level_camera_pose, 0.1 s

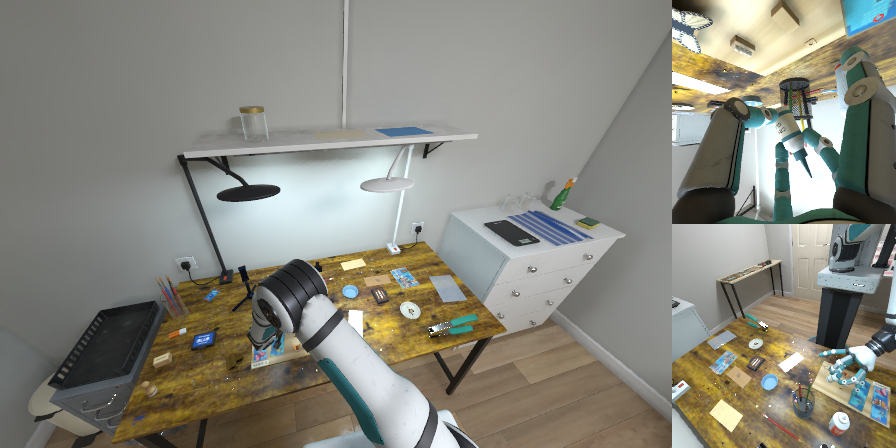R -145 823 575, 34 58 74, -27 -69 67, 41, tips 0 -25 144, 94 -30 142, 20 23 146, -20 22 146, -93 -30 143. Base. Camera 943, 0 56 83, 100 0 0
R464706394534558574473431567041t500500500i500500500m500500500r500500500l500500500 B500500500

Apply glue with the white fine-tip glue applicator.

R461703393533555577448443563026i498500501m496499499r504499499l502500501
